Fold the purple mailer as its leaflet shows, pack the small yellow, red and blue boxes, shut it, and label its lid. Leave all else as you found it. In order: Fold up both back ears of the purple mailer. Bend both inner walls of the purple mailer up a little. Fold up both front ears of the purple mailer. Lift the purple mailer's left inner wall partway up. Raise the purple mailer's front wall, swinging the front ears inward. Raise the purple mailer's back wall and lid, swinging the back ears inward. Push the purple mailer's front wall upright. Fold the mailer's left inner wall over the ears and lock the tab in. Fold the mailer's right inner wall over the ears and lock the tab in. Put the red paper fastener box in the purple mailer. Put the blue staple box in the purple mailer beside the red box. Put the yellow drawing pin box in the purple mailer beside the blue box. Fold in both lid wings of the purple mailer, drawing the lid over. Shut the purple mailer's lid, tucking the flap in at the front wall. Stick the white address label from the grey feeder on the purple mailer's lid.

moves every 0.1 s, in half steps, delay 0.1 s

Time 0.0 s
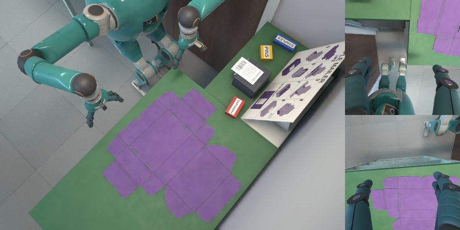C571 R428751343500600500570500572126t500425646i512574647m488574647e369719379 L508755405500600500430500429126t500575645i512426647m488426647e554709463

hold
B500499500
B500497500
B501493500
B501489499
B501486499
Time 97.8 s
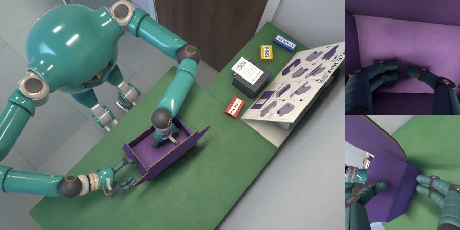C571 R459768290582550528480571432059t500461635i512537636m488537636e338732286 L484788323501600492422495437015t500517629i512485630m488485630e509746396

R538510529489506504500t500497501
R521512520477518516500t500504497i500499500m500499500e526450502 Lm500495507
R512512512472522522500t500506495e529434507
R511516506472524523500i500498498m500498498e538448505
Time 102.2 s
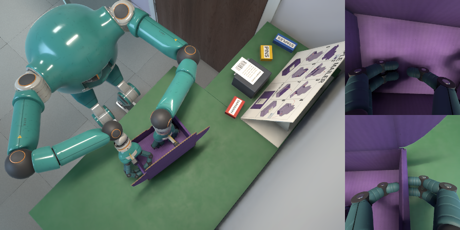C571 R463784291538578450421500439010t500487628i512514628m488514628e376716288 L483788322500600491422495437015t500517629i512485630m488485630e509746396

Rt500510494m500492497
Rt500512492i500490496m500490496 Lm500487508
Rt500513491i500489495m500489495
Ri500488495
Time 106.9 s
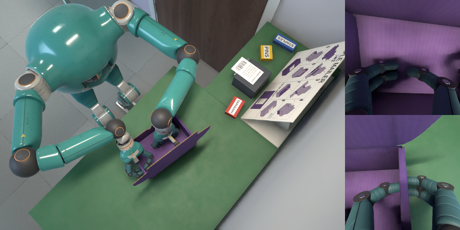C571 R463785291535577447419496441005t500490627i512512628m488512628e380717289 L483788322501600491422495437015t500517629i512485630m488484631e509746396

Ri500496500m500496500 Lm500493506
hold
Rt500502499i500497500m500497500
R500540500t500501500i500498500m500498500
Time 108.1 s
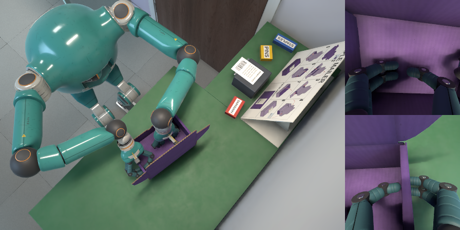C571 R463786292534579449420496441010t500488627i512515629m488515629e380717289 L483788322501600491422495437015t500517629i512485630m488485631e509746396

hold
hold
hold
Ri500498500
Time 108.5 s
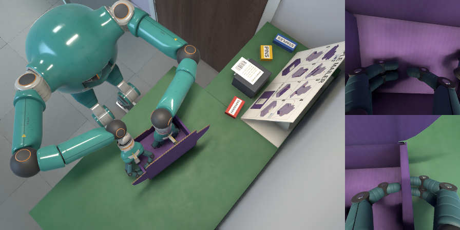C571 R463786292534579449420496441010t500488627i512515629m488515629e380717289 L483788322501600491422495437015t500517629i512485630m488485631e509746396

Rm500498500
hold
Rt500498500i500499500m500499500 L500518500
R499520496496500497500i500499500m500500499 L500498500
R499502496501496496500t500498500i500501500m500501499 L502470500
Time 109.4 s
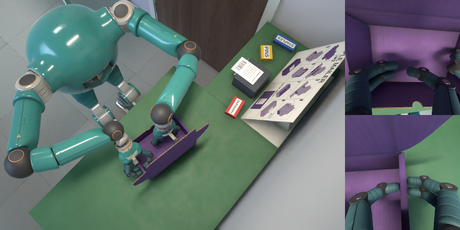C571 R462775292533584457421500439015t500485627i512517629m488517628e374710290 L484771323500600491421495439017t500517629i512484630m488480635e509731397

R456428533521500518500t500494502i500504501m500504502e470466511 L524428559495502493500t500503500i500497500m500500497e527442555
R438448542523500518500t500497501i500502501 L532458587493500491500e543472582
R426456550523500518500t500496501i500503501m500504501 L537478604494498489500t500505500i500495500m500496499e548488600
R426462550523500518500t500498501m500502501 L537484604494500489500t500502500i500498500m500498500
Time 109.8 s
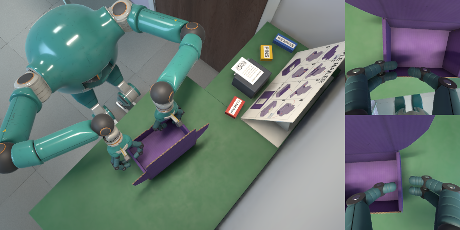C571 R451761301523593471421500439024t500479629i512520630m488520630e366704292 L490758338506599487421497439021t500519629i512482630m488482631e517722414

R439472538520500516500t500497500i500502500m500502500 L532488585495500491500t500504500i500496500m500496500
R457480527514500511500 L522492559497500493500
R477490514509500508500i500501500 L511496530
R491498505m500501500 L504498511
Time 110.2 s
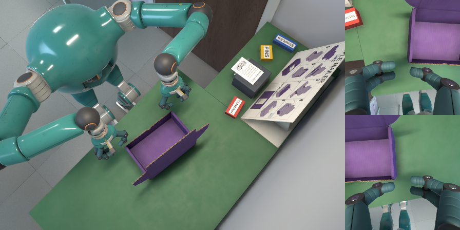C571 R439755309514598483421500438029t500476629i512522630m488522630e360703292 L496755354512598483421500439028t500523629i512478631m488478631e521722428

hold
hold
hold
hold
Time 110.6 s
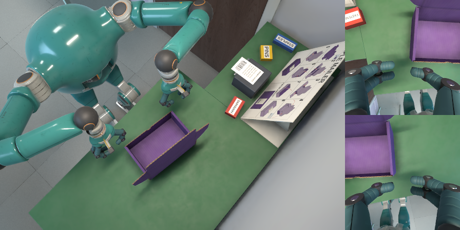C571 R438755309512598484421500438030t500476629i512523630m488523630e361703292 L496755355512598483421500439029t500524629i512477631m488477631e521722428

hold
L500500502
L499498504
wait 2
R500500500
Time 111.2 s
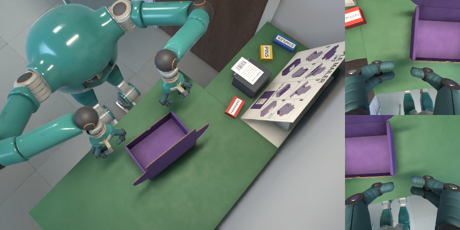C571 R438755309512598484421500438030t500476629i512523630m488523630e361703292 L496754355512598484421500439029t500524629i512477631m488477631e521721429

hold
Lt500504505i500496504m500496504
Lt500515513i500482513m500482513
Lt500534517i500463517m500463517
Lt500541512i500459512m500459512
Lt500533505i500466504m500466504
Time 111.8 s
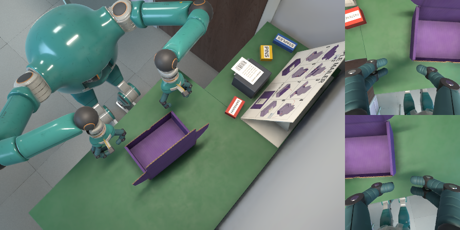C571 R438755309512598484421500438030t500476629i512523630m488523630e361703292 L496755355512598484421500439091t500553646i512445648m488445648e521721429

Lt500522499
Li500492499m500491499
hold
hold
Rt500496505i500504505m500504505
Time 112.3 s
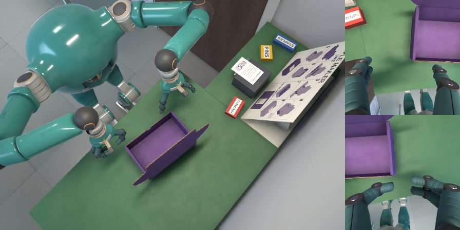C571 R438755309513598484421500438030t500476629i512523630m488523630e361703292 L496755355512598484421500439126t500575645i512426647m488426647e521721429

Rt500483514i500518514m500518514
Rt500467517i500537517m500536517
Rt500458512i500540512m500540512
Rt500469504i500534503m500534503
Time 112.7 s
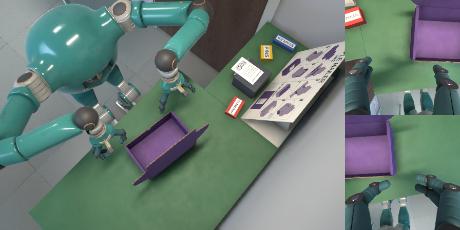C571 R438755309513598484421500438062t500460642i512540644m488540644e361703292 L496755355512598484421500439126t500575645i512426647m488426647e521721429

Rt500479499i500518499
Rt500491498i500509498
Ri500503499
hold
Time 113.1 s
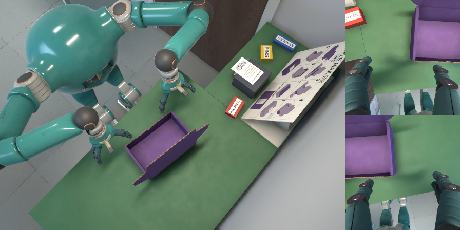C571 R438755309512598484421500438126t500426646i512573647m488573647e361703292 L496755355512598484421500439126t500575645i512426647m488426647e521721429

Rm500501500 B501504493
B503511480
B506519465
B509525454
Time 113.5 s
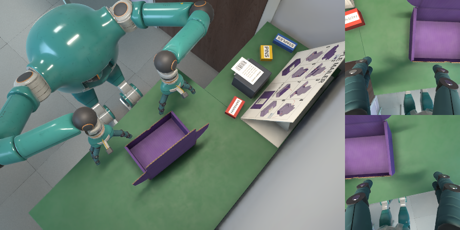C571 R436755308512598483419500442126t500425645i512574646m488574647e357703296 L496754352512598483418500443126t500575645i512426647m488426647e525721423

B510528448
B510528447
B509525452
B507519464
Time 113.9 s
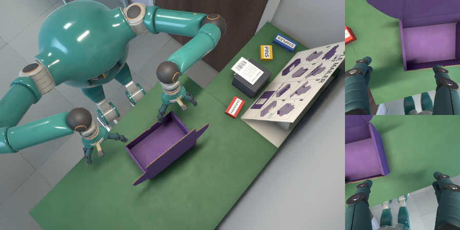C571 R430755307509598482411500455126t500425645i512574646m488574647e350703307 L496755341509598482410500456126t500575645i512426647m488426647e535721406

B504510480
hold
hold
hold
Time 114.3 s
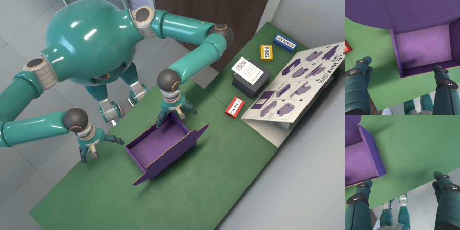C571 R427755306508598481408500460126t500425645i512574646m488574647e348703309 L495755337508598481408500461126t500575645i512426647m488426647e537721402

hold
hold
hold
hold
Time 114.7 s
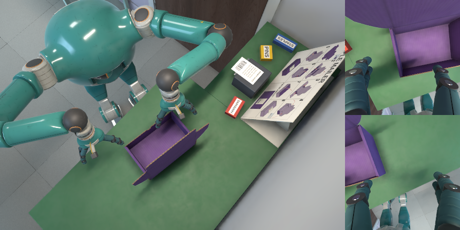C571 R427755306508598481409500460126t500425645i512574646m488574647e348703309 L495755337508598481408500461126t500575645i512426647m488426647e537721402

Rt500502501i500498501m500498501 L521504510500494500500t500497501i500501500m500502500
Rt500508503i500493502m500494502 L546508518500486500500t500493503i500505502m500506502
Rt500505501i500498501m500497501 L570514528500480500500t500497501i500501500m500502500
Rt500511503i500491502m500492502 L583516535500476500500t500490503i500508502m500507502
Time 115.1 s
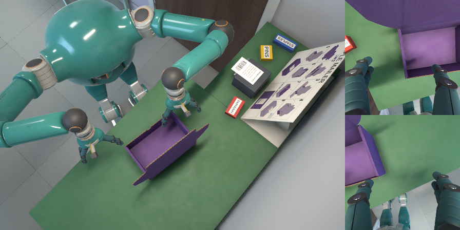C571 R427755306508598481409500460123t500430647i512570648m488570648e348703309 L504756340510598482412500452125t500571647i512429648m488429648e540723409

Rt500499498i500500499m500500499 L589516536500474500500t500501498i500500499m500500499
Rt500500498i500498499m500499499 L591518536500472500500t500500498i500502499m500502499
Rt500498497i500500498m500500498 L591518536500472500500t500501497i500501498
Rt500502499i500498499m500495499 L591516536500472498500t500498499m500502499
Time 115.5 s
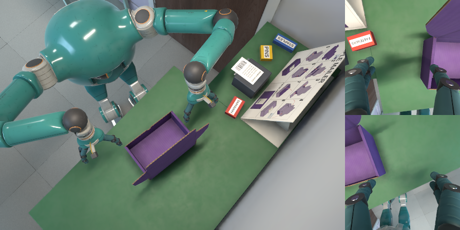C571 R427755306508598481409500460118t500432646i512567647m488568647e348703309 L524760348513598484424499435120t500569646i512432647m488432647e545725424

Rt500504499i500497499m500497499 L589516536500474498500t500496499i500503499m500503499e506498558
Rt500504500i500496500m500496500 L591518536500474500500t500496500i500505500m500504500e504498558
Rt500504500i500495500m500496500 L591522536500472500500t500496500i500505500m500504500e501498551
Ri500495500m500496500 L586528533500474498500t500497500i500504500m500504500e501504541
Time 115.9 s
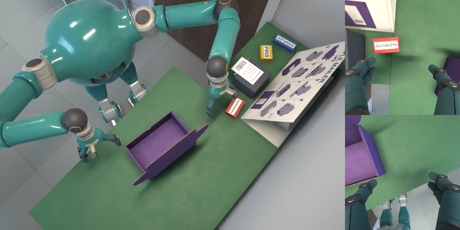C571 R427755306508598481409500460109t500436645i512563647m488563647e348703309 L544764357516598487439500421111t500565645i512437647m488436647e546725436

Rt500502500i500495500m500496500 L558534518500484498500t500497500
Rt500506500i500495500m500496500 L530536505t500496502i500505501m500504501
Rt500503500i500495500m500496500 L511526498t500488502i500511501m500509501
Rt500503500i500496500m500496500 L504510499t500499500i500502500m500501500
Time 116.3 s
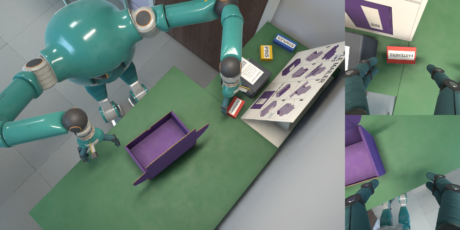C571 R427755306508598481409500460099t500441646i512557647m488558647e348703309 L553771359517598489445500417100t500559647i512443647m488441647e546727439

Rt500502500m500496500 L500502500500500500500t500495500i500504500m500505500
Lt500506498i500494499m500496499
Rt500502500i500499500m500499500
Rt500506501i500493501m500495501
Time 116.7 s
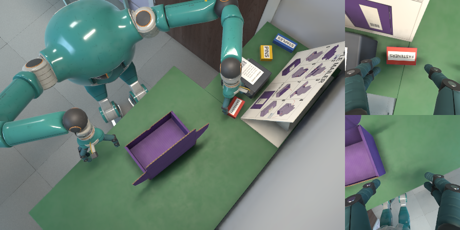C571 R427755306508598481409500460095t500443646i512555647m488555647e348703309 L553771359517598489445500417101t500560646i512442647m488442647e546727440

Rt500502500i500499500m500499500
Rt500504500i500496500m500496500 Lt500501500
Rt500499499i500503499m500501499 Li500499500m500499500
R500498502i500502500
Ri500503500
Rt500499500
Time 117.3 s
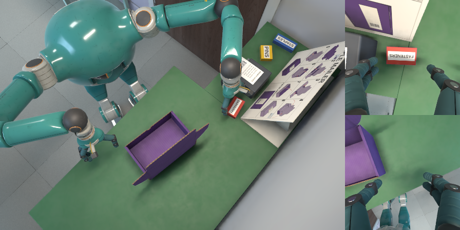C571 R427755306508598481409500460090t500446645i512553647m488553647e348703309 L553771359517598489445500417105t500562645i512440646m488440647e546727439

hold
hold
L507514497
L514530492t500499500i500501500
L518544491t500495501i500504501m500503501
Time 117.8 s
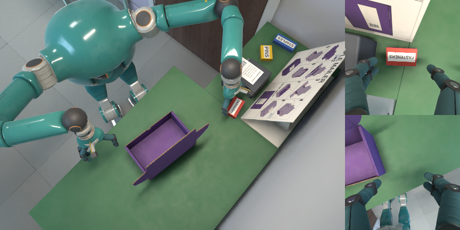C571 R427754306508598481409500460092t500445645i512554647m488554646e348703309 L554774358517598488444500417105t500562645i512440646m488440647e546728439

L517550493t500496500i500503500m500503500
L515542496m500502500
L509526497t500496500i500504500m500503500
L502512498t500501500i500501500m500501500
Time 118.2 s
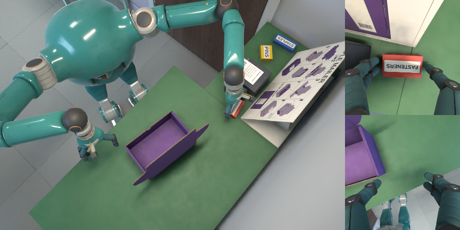C571 R427755306508598481409500460092t500445645i512554647m488554646e348703309 L557783357517598489445500417098t500557645i512443647m488442647e547730439

L500504500t500499500i500502500m500502500
Lt500501500i500499500m500500499
Lt500497500i500504500m500503500
Lt500496500i500505500m500504500
Lm500505500
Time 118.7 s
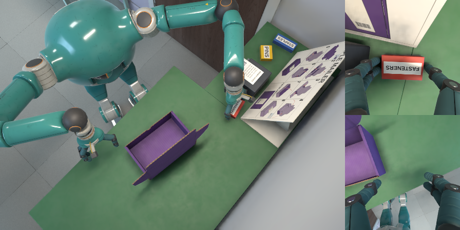C571 R427755306508598481409500460092t500445645i512554647m488554646e348703309 L557784357517598489445500417092t500555646i512447647m488445647e547730439

Lt500497500i500505500m500505500
Lt500498500i500505500m500505500
Lt500498500i500505500m500505500
Lt500497500i500505500m500505500
Lt500496500i500501500m500505500
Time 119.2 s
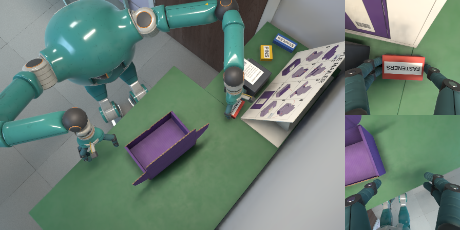C571 R427755306508598481409500460092t500445645i512554647m488554646e348703309 L557784357517598488445500417083t500552645i512453647m488452647e547730439

Lt500501500m500501500
Lt500497500i500503500m500502500
L500498500t500494500i500505500m500504500
L500492498
L500480498t500493500i500506500m500506500
L500460500
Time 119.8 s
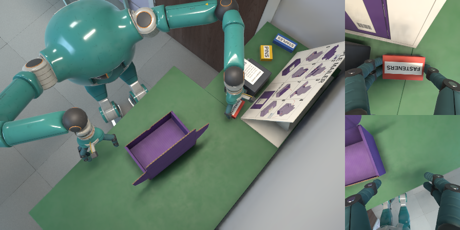C571 R427755306508598481409500460092t500445645i512554647m488554646e348703309 L557782357517598489445500417082t500552645i512453647m488453647e547730439

L500446500
L500452500
L500466500
L500482500
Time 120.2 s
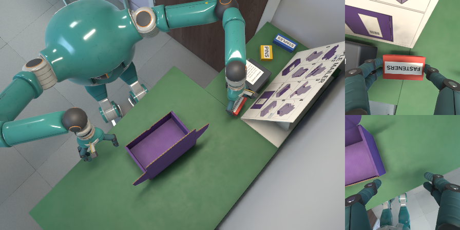C571 R427755306508598481409500460092t500445645i512554647m488554646e348703309 L557772357517598488444500417081t500552645i512453647m488453647e547728438

hold
hold
hold
Rt500503500i500499500m500498500 L486498500500510500500
Rt500509501i500495501m500494501 L470494497500524500500
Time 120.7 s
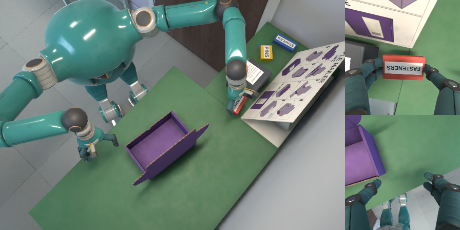C571 R427755306508598481409500460092t500445645i512554647m488554646e348703309 L557771357517598488444500417081t500552645i512453647m488453647e547728438

Rt500503500i500499500m500498500 L454488494500540500500
Rt500510500i500492500m500492500 L444484492500550500500e497486506
Rt500499500i500498500m500497500 L439482489500554500500e498490500
Rt500501500i500496500m500495500 L436482485500554500500e500498490
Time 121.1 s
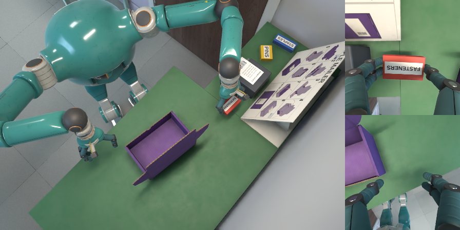C571 R427755306508598481409500460082t500451646i512551647m488550647e348703309 L548769356514598484424500435081t500552645i512453647m488453647e546726438

Rt500499500i500496500m500497500 L429484476500554502500e500500476
Rt500502500m500495500 L425484467500554502500
Rt500503500i500496500 L418484459500554500500
Rt500503500i500496500m500495500 L413484452500554500500
